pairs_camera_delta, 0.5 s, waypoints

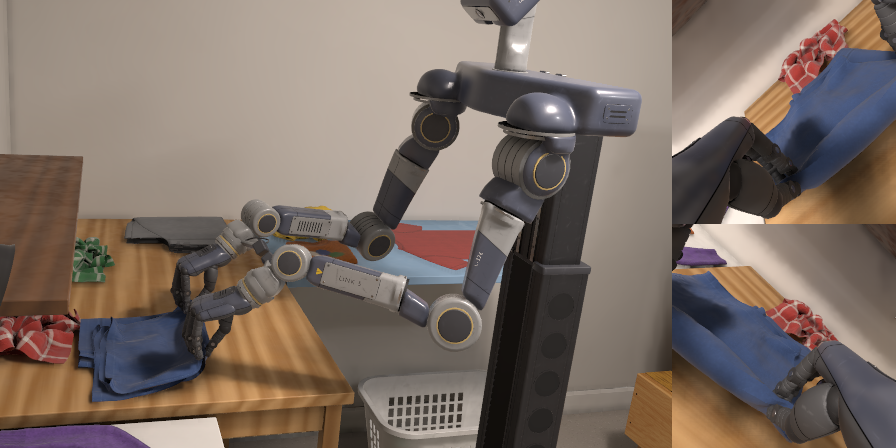R -306 170 1557, -27 95 17, -85 -15 -50, 2, tips 17 33 124, 21 50 126, 7 50 126, -13 47 122, -28 49 109. L -248 227 1377, -30 93 24, 95 25 19, 2, tips 16 -33 125, 22 -50 126, 4 -49 125, -12 -47 121, -28 -49 109. Base. Camera 1493, 9 -96 -27

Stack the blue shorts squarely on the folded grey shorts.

R: position x=+2 y=-27 z=-7 grip=-2 thumb thumb_x=+2 thumb_y=+33 thumb_z=-15 index index_x=-3 index_y=-21 index_z=-10 middle middle_x=-2 middle_y=-11 middle_z=-6 ring ring_x=+0 ring_y=+0 ring_z=+0 little little_x=+0 little_y=+1 little_z=+0 | L: position x=+2 y=-27 z=-8 grip=-2 thumb thumb_x=+3 thumb_y=-36 thumb_z=-17 index index_x=-3 index_y=+21 index_z=-10 middle middle_x=+1 middle_y=+11 middle_z=-5 ring ring_x=+0 ring_y=-1 ring_z=+1 little little_x=+0 little_y=+0 little_z=+0 | base forward=+0 left=+0 turn_left=+0.0
